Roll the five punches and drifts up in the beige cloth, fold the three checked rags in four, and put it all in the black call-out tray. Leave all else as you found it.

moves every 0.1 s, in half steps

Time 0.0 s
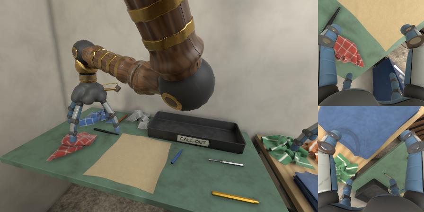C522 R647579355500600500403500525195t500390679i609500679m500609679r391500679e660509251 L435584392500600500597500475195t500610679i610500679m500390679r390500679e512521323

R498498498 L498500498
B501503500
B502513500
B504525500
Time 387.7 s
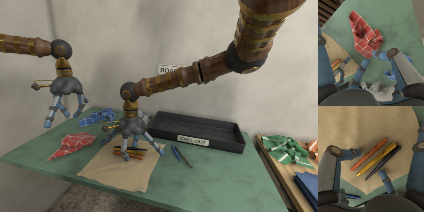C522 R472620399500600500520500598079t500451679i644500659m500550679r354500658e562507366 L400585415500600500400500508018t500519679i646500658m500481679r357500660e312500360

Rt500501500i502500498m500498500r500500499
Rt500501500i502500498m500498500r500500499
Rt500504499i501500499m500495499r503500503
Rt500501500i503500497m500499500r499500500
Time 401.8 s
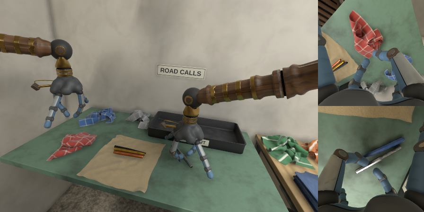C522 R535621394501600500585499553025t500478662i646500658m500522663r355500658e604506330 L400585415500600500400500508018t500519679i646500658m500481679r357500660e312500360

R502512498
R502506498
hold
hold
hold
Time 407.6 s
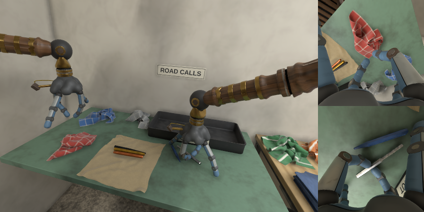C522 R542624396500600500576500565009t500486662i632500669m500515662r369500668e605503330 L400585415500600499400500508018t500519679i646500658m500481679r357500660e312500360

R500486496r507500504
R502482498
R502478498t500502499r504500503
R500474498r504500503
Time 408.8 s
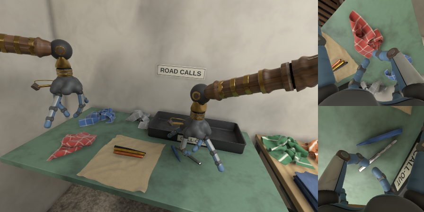C522 R542618396500600500576500565019t500480663i646500658m500519663r355500658e607500329 L400585415500600500400500508018t500519679i646500658m500481679r357500660e312500360

R500512498
R500514498
R502514498
R502512496
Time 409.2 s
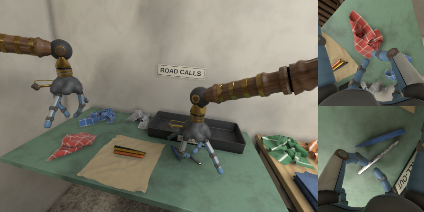C522 R542620397500600500576500564023t500478663i646500658m500521663r355500658e606502329 L400585415500600500400500508018t500519679i646500658m500481679r357500660e312500360

R500512496
R500512498
R500512498
R500510498
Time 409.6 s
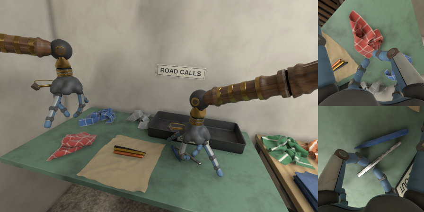C522 R542624396500600500576500565024t500478663i646500658m500521663r355500658e605504329 L400585415500600500400500508018t500519679i646500658m500481679r357500660e312500360

R500506498
hold
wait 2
R500500498
R500502498
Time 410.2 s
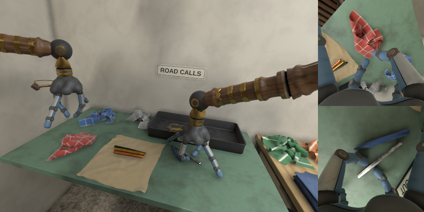C522 R542625396500600500576500565024t500478663i646500658m500521663r355500658e605505329 L400585415500600500400500508018t500519679i646500658m500481679r357500660e312500360

R500502498
R502502498
R502504498
R500506498
hold
Rm501501501
hold
Rm501502501
Rt500500501m501501501
Rt500504501m500496501
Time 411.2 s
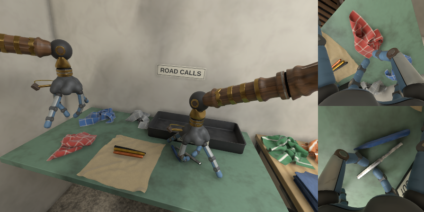C522 R542625396500600500576500565023t500479662i646500658m500521662r355500658e605506329 L400585415500600500400500508018t500519679i646500658m500481679r357500660e312500360

hold
Rt500504501
Rt500504501m500496501
Rt500504501m500496501
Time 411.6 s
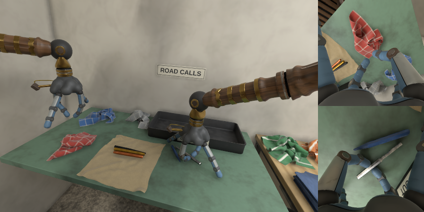C522 R542625396500600500576500565011t500485662i646500658m500516662r355500658e605506329 L400585415500600500400500508018t500519679i646500658m500481679r357500660e312500360

Rt500504501m500496501
Rt500500499m500499499
Rt500502498i494500505m500496497r506500505
Ri493500506m500496496r508500506
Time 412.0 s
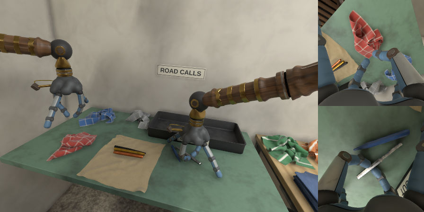C522 R542625397500600500576500565010t500486662i643500660m500515662r357500660e605506329 L400585415500600500400500508018t500519679i646500658m500481679r357500660e312500360

Rt500503499i492500506r508500506
Ri492500506m500496498r508500506
Ri492500506r508500506
hold
Ri492500506r508500506
R502504498
R504504498
R506504500
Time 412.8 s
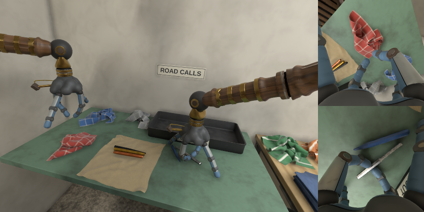C522 R542625397500600500576500565009t500486663i638500664m500515662r363500664e605505329 L400585415500600500400500508018t500519679i646500658m500481679r357500660e312500360

R506506500
R508506502
Rt500503498i492501506r508501505
hold
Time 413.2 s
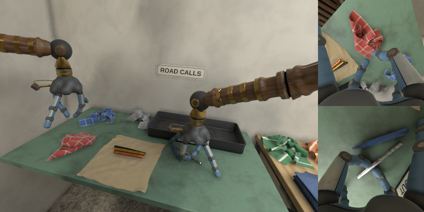C522 R542625397500600500576500565009t500486663i637498665m500515662r363499665e605505329 L400585415500600500400500508018t500519679i646500658m500481679r357500660e312500360

hold
R502498498
R504498498
R504496498r508501505
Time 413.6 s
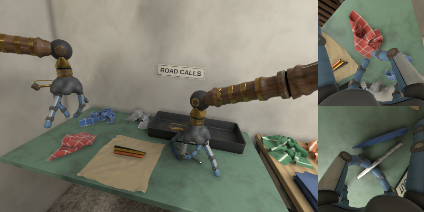C522 R543624397500600500576500565009t500486663i635499667m500515662r366499667e605505329 L400585415500600499400500508018t500519679i646500658m500481679r357500660e312500360

R504490498r508501505
R502486498
R500482498r506500504
R500480498i498500501r506500504
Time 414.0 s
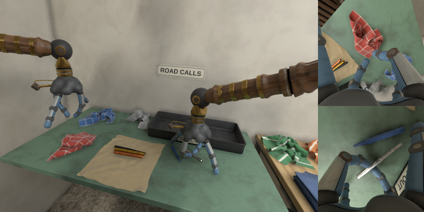C522 R543622397500600500576500565009t500486663i630500670m500515662r374500671e606504328 L400585415500600500400500508018t500519679i646500658m500481679r357500660e312500360

R500480498
R500486496
R500494498500498500500i497500501r502500501
hold
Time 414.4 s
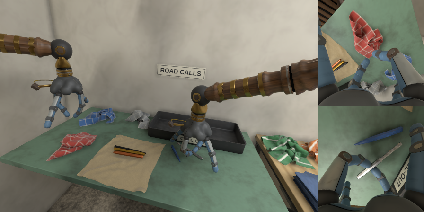C522 R543619397500600500576500565009t500486663i627500672m500515662r379500675e606503328 L400585415500600500400500508018t500519679i646500658m500481679r357500660e312500360

R500498498500500500500i496500502
Ri495500502
R492494496500496500500
R482488493500492500500e495490516
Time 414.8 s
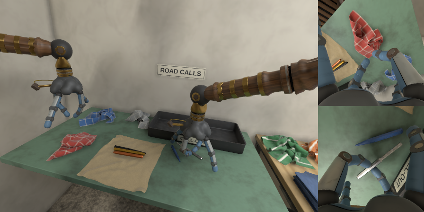C522 R542618397500600500575500567009t500486663i621500674m500515662r379500675e606502328 L400585415500600500400500508018t500519679i646500658m500481679r357500660e312500360

R466482492500486500500e491490522
R454480493500482500500e486490527
R444484493500484500500e480496531
R444488493500486500500e478502531
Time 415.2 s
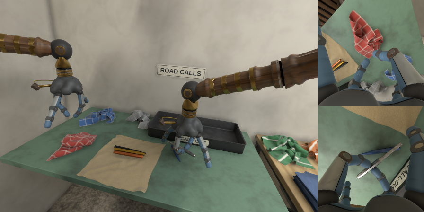C522 R531615396500600500566500575009t500486663i621500674m500515662r379500675e604500334 L400585415500600500400500508018t500519679i646500658m500481679r357500660e312500360

R442490493500486500500e476504531
R444494495500486500500e472504532
R444496497500484500500e470504534
R444498497500482502500e468506534
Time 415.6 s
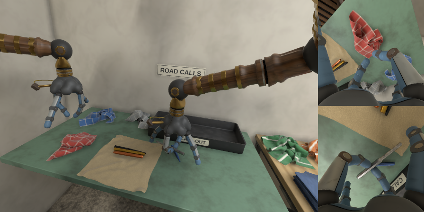C522 R519614395500600500557500582009t500486663i621500674m500515662r379500675e598501341 L400585415500600500400500508018t500519679i646500658m500481679r357500660e312500360

R444498497502484502500e468508532
R444500497502484500500e466508532
R444500497500486500500e462508534
R444498497500488500500e460508534
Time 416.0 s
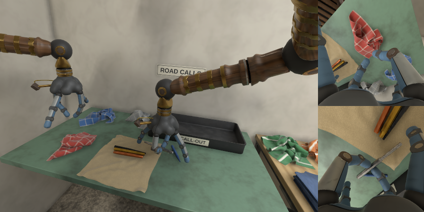C522 R506614395500600500547500588009t500486663i621500674m500515662r379500675e591502348 L400585415500600500400500508018t500519679i646500658m500481679r357500660e312500360

R444498499500488500500e460508532
R444500499500486502500e460510530
R444500499500486502500e458508530
R444500499502488500500e456508530
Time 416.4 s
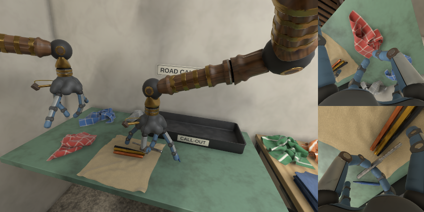C522 R493614395500600500538500593009t500486663i621500674m500515662r379500675e582504355 L400585415500600500400500508018t500519679i646500658m500481679r357500660e312500360

R444500499502486500500e456506530
R444500499500484500500e454506529
R448500499500482502500e456504528
R452502499502482502500
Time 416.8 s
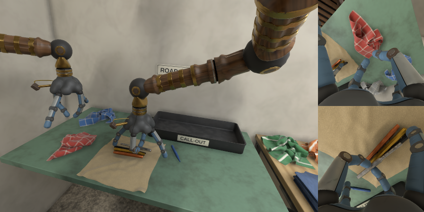C522 R481615395500600500526500597009t500486663i621500674m500515662r379500675e572505361 L400585415500600499400500508018t500519679i646500658m500481679r357500660e312500360

R458508502502486500500
R462516502500490500500
R474522501500494502500
R490522499502496502500
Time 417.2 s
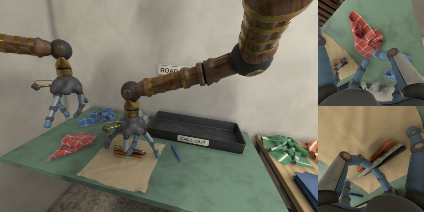C522 R473619396500600500519500598009t500486663i621500674m500515662r379500675e565508364 L400585415500600500400500508018t500519679i646500658m500481679r357500660e312500360

R498512498502498500500
hold
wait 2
Rt500502499m500498499
Rt500501500m500499500
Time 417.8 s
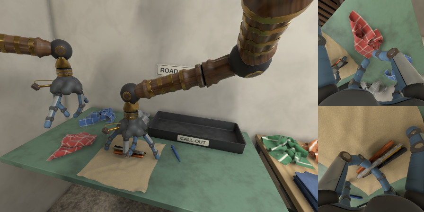C522 R473621396500600500518500598009t500486663i621500674m500515662r379500675e564509364 L400585415500600500400500508018t500519679i646500658m500481679r357500660e312500360

Rt500499500m500501500
Rt500498499m500502499
Rt500495500i505500498m500504500r495500498
Rt500494500i513500493m500505500r486500491
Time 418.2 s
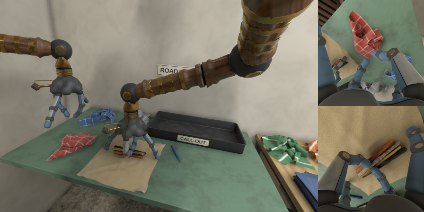C522 R473620396500600500518500598013t500484662i622500674m500517662r378500674e564509364 L400585415500600500400500508018t500519679i646500658m500481679r357500660e312500360

Ri516500490r484500490
Ri516500489r485500490
Ri513500490r487500490
Ri509500493
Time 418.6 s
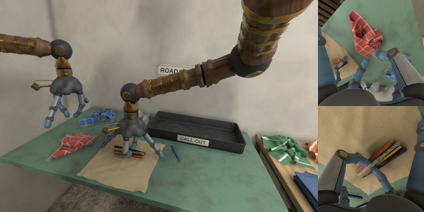C522 R473620396500600500518500598021t500479663i640500662m500521662r359500662e564509364 L400585415500600500400500508018t500519679i646500658m500481679r357500660e312500360

Ri506500496r495500496
Rr495500496
Ri501500499
R502492498t500499500m500501500
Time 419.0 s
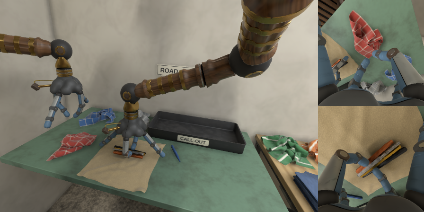C522 R473620396500600500518500598022t500479663i645500658m500521662r355500659e564509364 L400585415500600500400500508018t500519679i646500658m500481679r357500660e312500360

R502478498500502500500i501500499e500486506
R508466498498506500500t500497500i504500496m500503500e508480506
R516458501498510500500r498500498e516480501
R532464502500514500500i504500497e529484492
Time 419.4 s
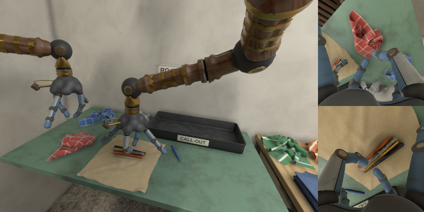C522 R475614397500600500523500597026t500477663i644500660m500523662r356500659e567505364 L400585415500600499400501508018t500519679i646500658m500481679r357500660e312500360

R554478505500518500500e541488482
R568490506500520500500i502500498e548494475
R572494506500518500500e548494473
R570496506500516500500e546492473
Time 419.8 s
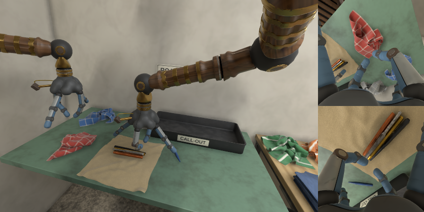C522 R488611398500600500536500593028t500476663i646500657m500524662r356500659e577503359 L400585415500600500400500508018t500519679i646500658m500481679r357500660e312500360

R570496506500516500500e544490472
R570496508500516500500t500499500m500501500
R570496510500518500500
R572500510500520500500
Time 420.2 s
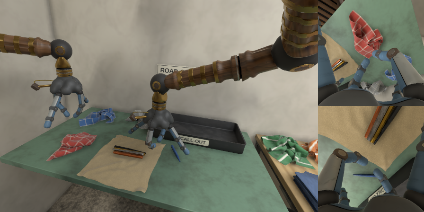C522 R501610400500600500546500589028t500476663i646500657m500524662r356500659e588501351 L400585415500600500400501508018t500519679i646500658m500481679r357500660e312500360

R572504510500520498500e532498472
R568510510500520498500e528498474
R566516510500522500500e524504473
R558518509500520500500
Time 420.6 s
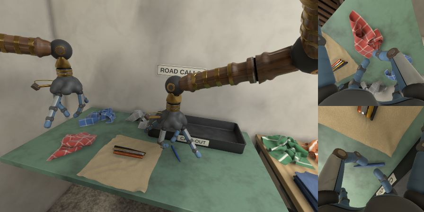C522 R518613403500600500561500579029t500475663i646500657m500524663r356500659e595501344 L400585415500600500400501508018t500519679i646500658m500481679r357500660e312500360

R544516506500516500500
R524510503500510500500
hold
hold
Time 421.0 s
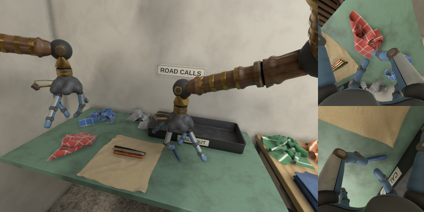C522 R525615404500600499568501574029t500475663i646500657m500524663r356500659e597503341 L400585415500600500400500508018t500519679i646500658m500481679r357500660e312500360

hold
hold
R500502496
R500508496
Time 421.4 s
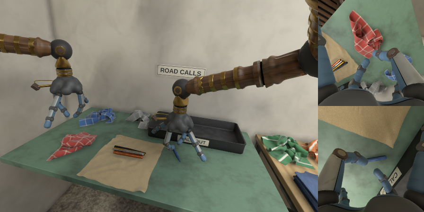C522 R524615404500600499568501574029t500475663i646500657m500524663r356500659e596503341 L400585415500600500400500508018t500519679i646500658m500481679r357500660e312500360

R500514498
R500518498502502500500
R502520496
R502520496
